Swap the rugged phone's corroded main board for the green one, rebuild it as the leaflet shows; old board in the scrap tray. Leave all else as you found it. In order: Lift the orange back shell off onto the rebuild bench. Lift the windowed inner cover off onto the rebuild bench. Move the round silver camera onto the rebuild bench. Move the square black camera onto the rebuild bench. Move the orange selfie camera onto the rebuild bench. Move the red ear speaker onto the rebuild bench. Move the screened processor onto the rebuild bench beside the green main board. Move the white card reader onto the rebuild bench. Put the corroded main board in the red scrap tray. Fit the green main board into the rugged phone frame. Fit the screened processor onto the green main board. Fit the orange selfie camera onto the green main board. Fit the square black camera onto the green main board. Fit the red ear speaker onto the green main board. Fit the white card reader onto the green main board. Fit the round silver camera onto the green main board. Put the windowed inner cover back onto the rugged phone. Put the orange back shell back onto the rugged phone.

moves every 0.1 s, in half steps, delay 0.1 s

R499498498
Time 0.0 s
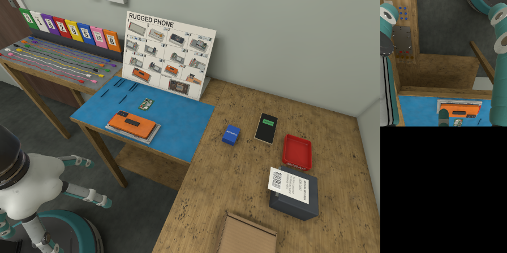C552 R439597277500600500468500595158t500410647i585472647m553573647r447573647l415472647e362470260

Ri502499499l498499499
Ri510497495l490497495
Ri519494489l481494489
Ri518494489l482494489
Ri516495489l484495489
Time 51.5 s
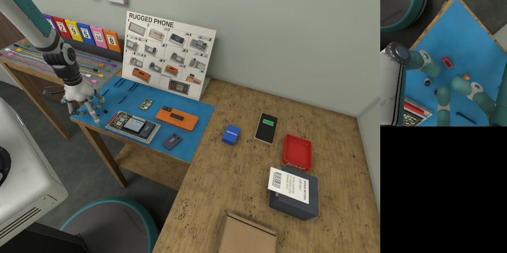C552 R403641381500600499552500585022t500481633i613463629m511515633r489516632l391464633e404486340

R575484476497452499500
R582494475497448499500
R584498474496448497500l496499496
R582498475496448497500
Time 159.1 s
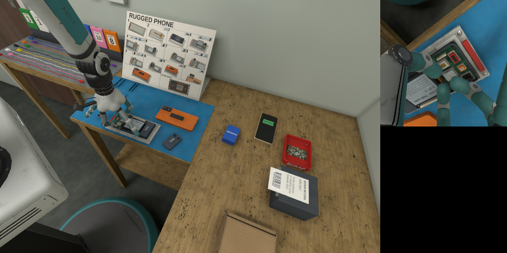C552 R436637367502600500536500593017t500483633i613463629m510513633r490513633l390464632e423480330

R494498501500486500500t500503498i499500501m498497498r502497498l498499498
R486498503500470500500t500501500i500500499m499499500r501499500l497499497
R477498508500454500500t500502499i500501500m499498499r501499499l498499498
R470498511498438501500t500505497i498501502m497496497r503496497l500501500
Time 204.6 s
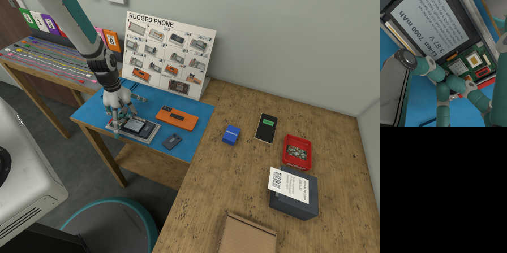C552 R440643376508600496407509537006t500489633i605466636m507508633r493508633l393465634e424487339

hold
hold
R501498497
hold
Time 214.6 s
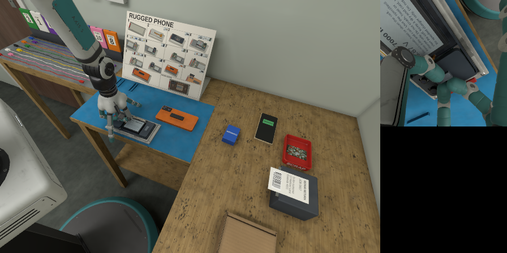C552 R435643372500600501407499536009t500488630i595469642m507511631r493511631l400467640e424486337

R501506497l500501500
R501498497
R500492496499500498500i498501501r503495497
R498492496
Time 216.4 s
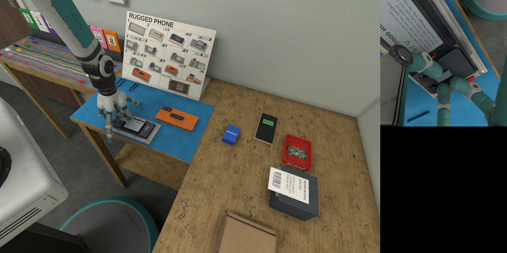C552 R435642371500600500407500536017t500483633i604466636m510514633r490514633l397467638e424484335

R499490498i506498495l492497493
R501482497l493498494
R501472497i503499497l496499496
R501468497
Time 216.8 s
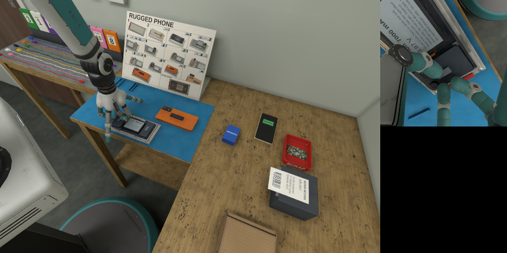C552 R435640371500600500407500536018t500483633i611464630m510514633r490514633l389464631e423483334

R499480498
hold
R501498497
hold
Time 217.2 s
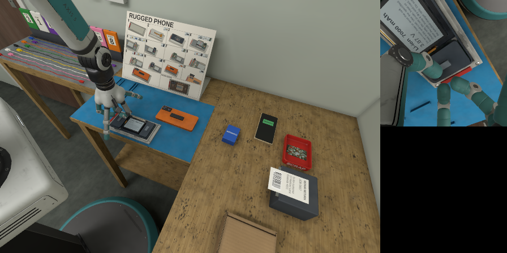C552 R435636372500600500407500536018t500483633i613464629m510514633r490514633l388464629e422481331

Rt500499500r499501500
R506500499500506500500t500495500m503503500r497504500
R518500500500514500500t500494500m504505500r496505500
R535498502500526500500
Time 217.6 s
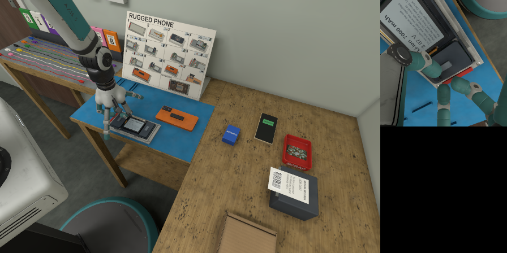C552 R436636372500600500408500539022t500481633i613463629m511515633r489515633l387464629e423481331

R550498505500540500500
R565498507500552500500
R574498508500558500500
R579498508502562499500
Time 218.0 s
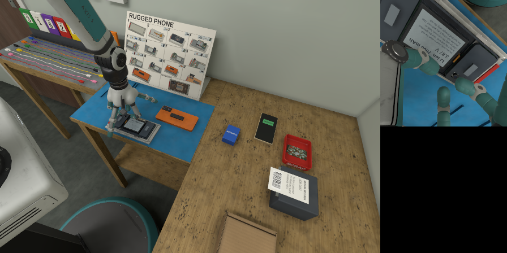C552 R447636373500600500425500566030t500477633i613463629m514519633r487519633l387464629e428482331

R579498508500562500500
R580498510500562500500
R579498508500562500500
R579498508501562497500
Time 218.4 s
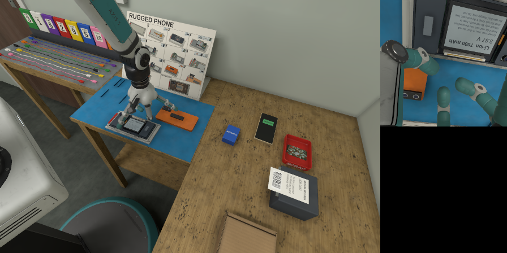C552 R464636375499600500462500592030t500477633i613463629m514519633r486519633l387464629e437485331

R579498508501562497500
R579500508500560500500
R576500507500558500500
R569502506500554500500
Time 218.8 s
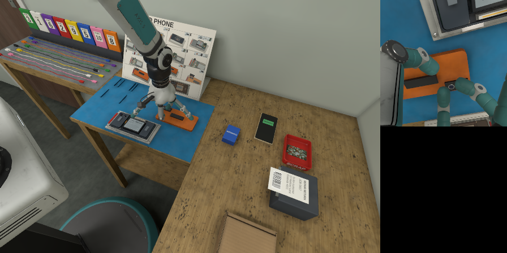C552 R481636377499600500506500600030t500477633i613463629m514519633r486519633l387464629e445490331

R557504506499546498500
R539508504501530497500
R521510500502516499500
R508506498500508500500
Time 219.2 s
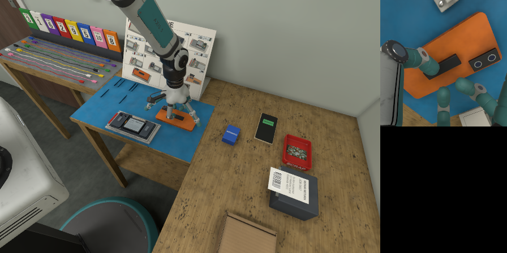C552 R491638379500600500533500594030t500477633i613463629m514519633r486519633l387464629e451494331

hold
hold
hold
R502506499
R502514499502502499500
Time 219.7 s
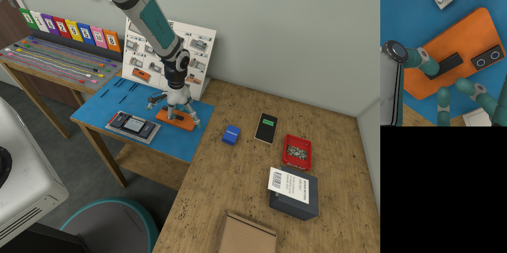C552 R492639379500600500537500593030t500477633i613463629m514519633r486519633l387464629e451495331

R502520499502504499500
R501520497
R501518497500502500500
R501510497
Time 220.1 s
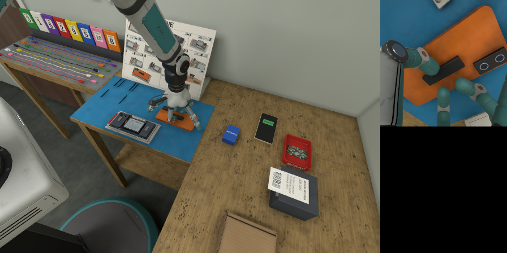C552 R493643379500600500538500592030t500477633i613463629m514519633r486519633l387464629e453498333

R501504497
hold
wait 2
Rt500504500m498497500r503496500
Rt500506500m497496500
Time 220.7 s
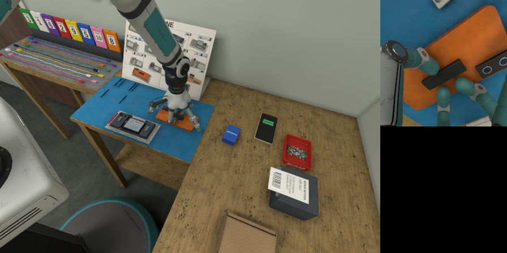C552 R493644379500600500539500592030t500477633i613463629m514519633r486519633l387464629e453499334

Rm497496500r503495500
Rt500505499m497495499r504495499
Rt500505499m497495499r504495499
Rt500500499m497496500r501499499
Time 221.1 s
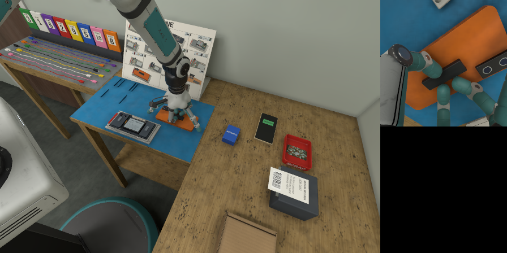C552 R493644379500600500539500592019t500483633i613463629m511515633r490514633l387464629e453499334

Rt500502499i500500501m499499499r501498498
R499500498t500504497i498501502m498497497r502496496l503501503
Rt500506496i495502505m498496496r502495496l506502505
Ri494502505m498496496
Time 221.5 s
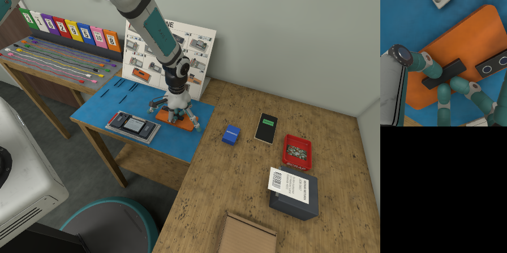C552 R493644379500600500539500592017t500484633i613464629m509514633r491514633l388464629e453499334

R501494497i494502505l506502505
R501488497i494502505l506502505
R501478497i494502505l506502505
R499468498i494502504l506502504
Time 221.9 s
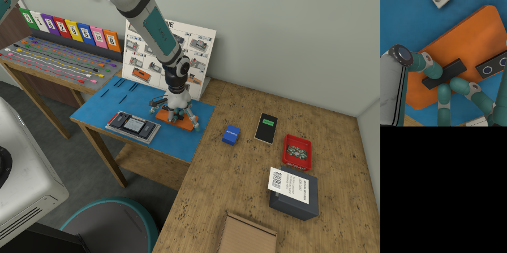C552 R493643379501600500539500592017t500484633i606466635m509514633r491514633l395466635e453498333

R499470498i494502504m499495497l506502504
R499484498i493502504l507502504
Ri493502504l507502504
Ri493502504l507502504
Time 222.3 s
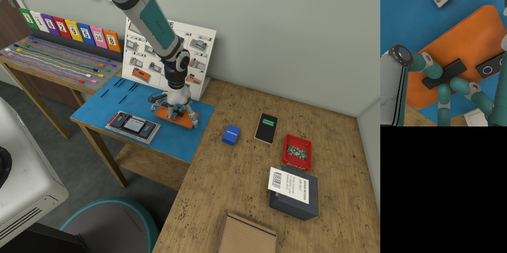C552 R493639379501600500539500592017t500484633i599468640m509514632r491514633l402468640e451495332

R501498497i493502504r501494497l506502503
R498492496
R493484495
R474480489
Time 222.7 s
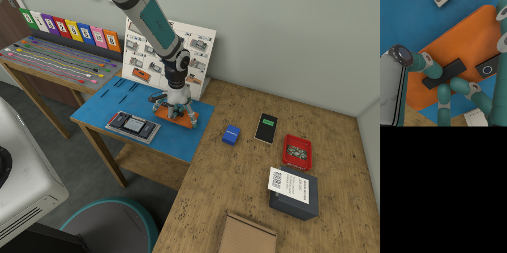C552 R493639379500600500539500592017t500484633i593470644m509514632r491514633l409470644e451495331

R449482481
R421488474500498500500
R400494469
R390498463501498502500
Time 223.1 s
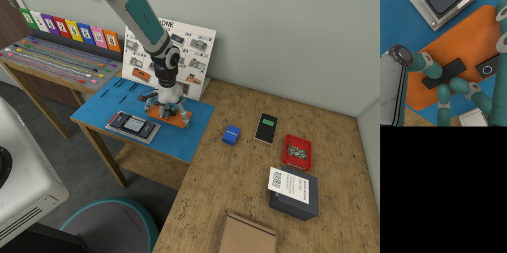C552 R483635376501600500538500592017t500484633i592470644m509514632r491514633l409471644e446489329

R387498462
R395500465
R410502471498498501500
R436506477m500495497r500494497l502500501
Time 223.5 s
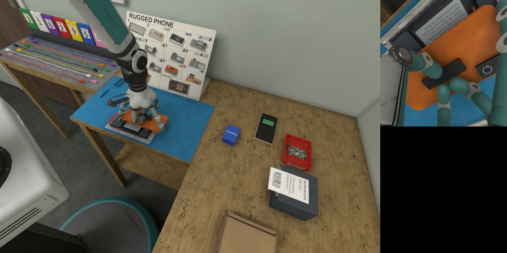C552 R462635370500600500537499593017t500484633i592470644m509514632r491514633l409471644e435482328

R462510484
R482510491501500502500
R494506497
hold
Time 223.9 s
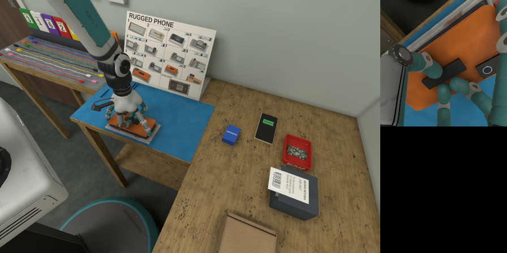C552 R450637366500600500537500593017t500484633i592470644m509514632r491513633l409470644e431482329

R501498497
hold
R501500497
R501506497
R499510498
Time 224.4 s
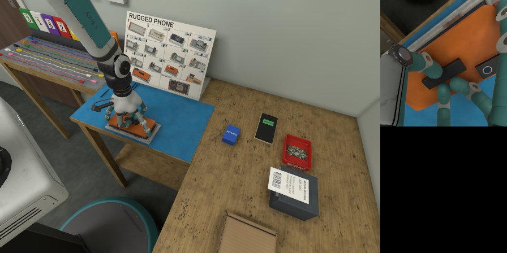C552 R449638366500600500537500593017t500483633i592470644m509514632r491513633l409470644e431482329

R499512498500498500500t500506495m501495497r499494497
R501514497
R501518497
R501524497
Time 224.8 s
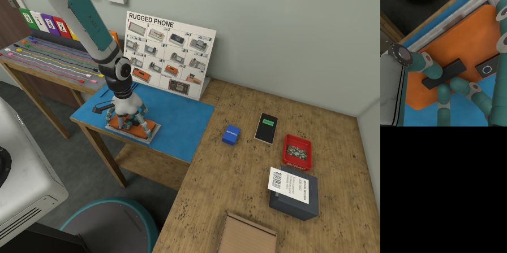C552 R449640366500600500536500593017t500483632i593470644m509514632r491513633l409470644e432483331

R501530497t500506498m498496498r503495497
R501530497
hold
R500518496
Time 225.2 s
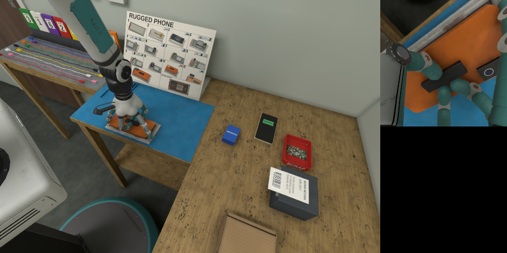C552 R450642366500600500536500593018t500483630i594470643m510514631r491513631l408470644e433485332

R500510496
R500500496
R500492496
R501490497
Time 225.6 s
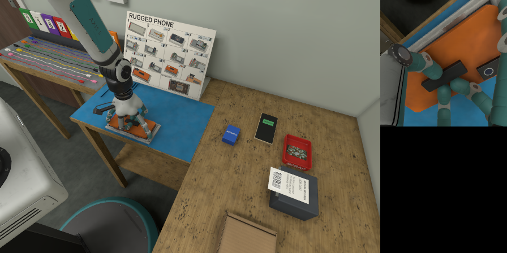C552 R449641366500600500536500593017t500484632i594470643m509514632r491514633l408470644e432484332

hold
Ri497500501r503494495
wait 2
Rt500503498i498500501m499498498r501497498l501500500
Rt500500499i500500501m500501500r500500501l499500500
Rt500499500r499501500l499500500
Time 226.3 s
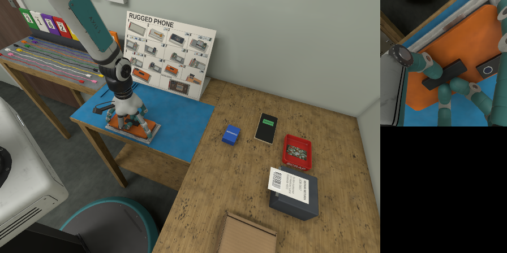C552 R449640366500600500536500593017t500484633i593470643m509514632r492514633l409470644e432484331

Ri499500500m501501500l500500501
Rt500498500m501501500r499502500l501500500
Rt500498500i501500499m502502500r499502500
Rt500496500i499500500m503503500r497503500
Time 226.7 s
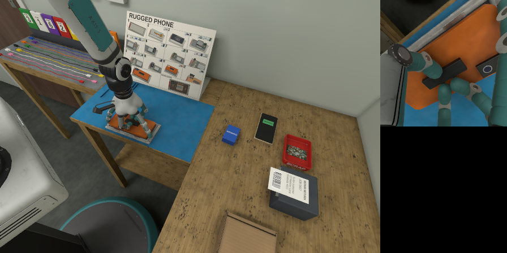C552 R450640366500600500536500593019t500483632i594470643m509515632r491515633l408470644e432483331

Rm502502500
Ri499500501r498502500
hold
R498494496
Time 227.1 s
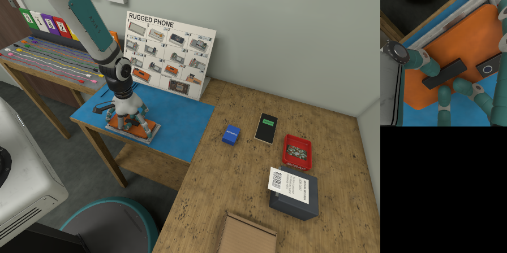C552 R450640366500600500536500593026t500479632i594470643m512517632r489518633l409470644e432483331

R499486498
R501476497
R501470497i506498496l493498496
R501474497i511496493m501500500r499500500l486496492
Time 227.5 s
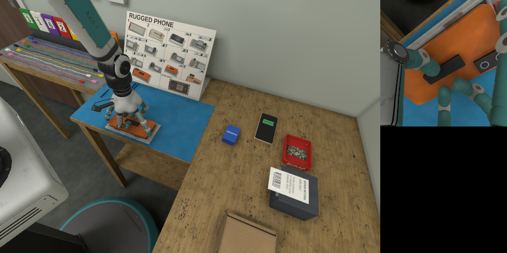C552 R450637366500600500536500593026t500479632i594470643m512517632r488518633l409470644e431482329

R499486498i515495489l484495490
Rl486495490
Ri508497494l491497493
Ri506498495l494498495
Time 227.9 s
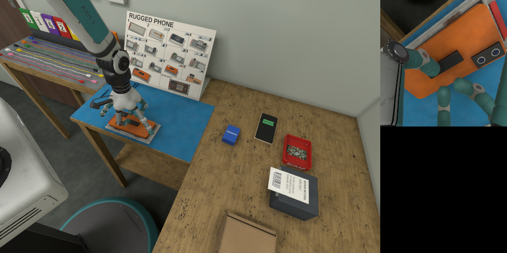C552 R449634366500600500536500593027t500479632i608465634m512517632r488518633l392465633e430480327

R500492496t500496500m502503500r498502499
R500480496t500493500i502499498m504506500r496505499
R499458494t500491500m505507500r495507500
R497434490
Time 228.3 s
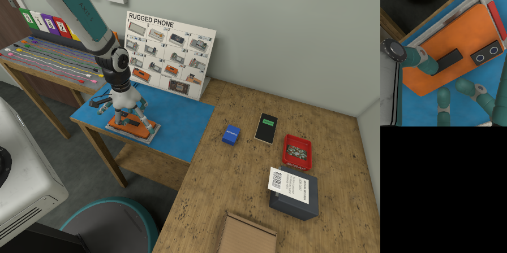C552 R449632366500600500536500593035t500474632i612464630m515520632r485520632l388464630e429479325

R491414480
R484404465t500499500r499501500
R477408453
R475420448
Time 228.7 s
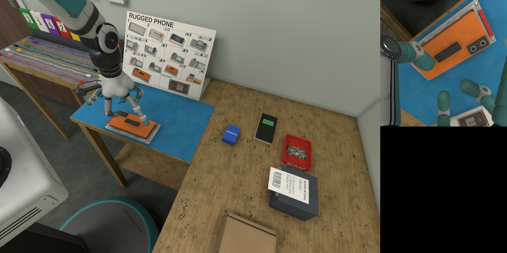C552 R447614361500600500536500593045t500469632i613463629m517524632r482525633l388463630e422469310

R478440455
R486460469
R493478483
R498492492
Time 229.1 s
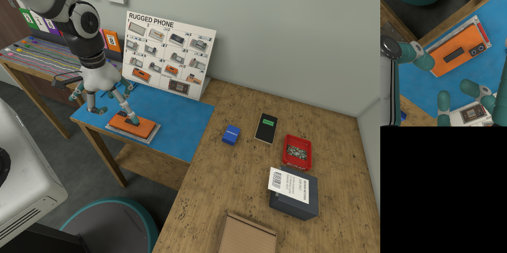C552 R443602353500600500536500593045t500469632i613463629m518524632r482524633l388463630e413464293

hold
hold
hold
hold
hold
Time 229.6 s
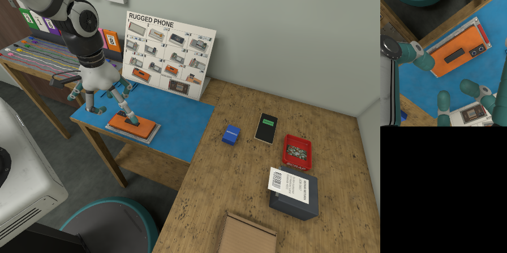C552 R443602353500600500536500593045t500469632i613463629m518524632r482524633l388463630e412463292

hold
R504500498
hold
hold
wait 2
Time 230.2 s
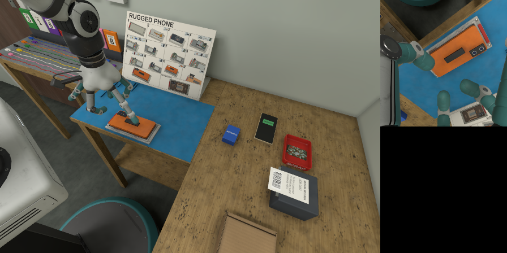C552 R443602353500600500536500593045t500469632i613463629m518524632r482524633l388463630e413463292

hold
hold
R501498497
hold
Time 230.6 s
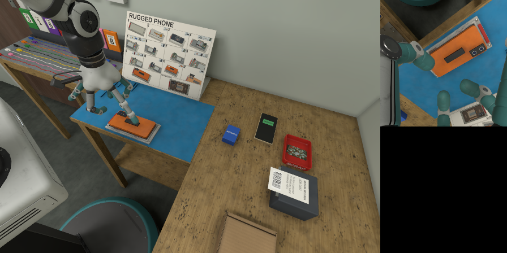C552 R443602353500600500536500593045t500469632i613463629m518524632r482524633l388463630e413463292

hold
hold
hold
hold
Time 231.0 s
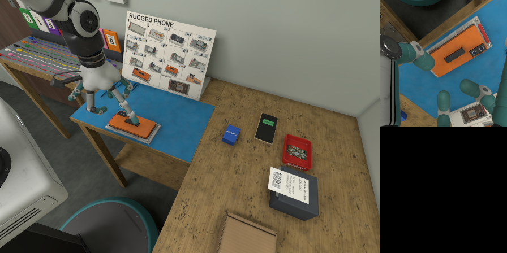C552 R443602353500600500536500593045t500469632i613463629m518524632r482524633l388463630e413463292

done
